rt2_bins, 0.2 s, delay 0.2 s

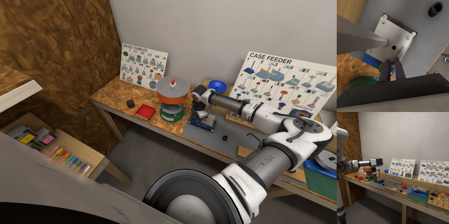R 737 20 59, 12 -16 -98, -79 -61 0, 13. Base. Camera 241 29 669, 60 24 -77, 37 -93 0

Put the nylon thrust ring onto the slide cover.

0 114 111 135 126 121 146 193 128 128 128
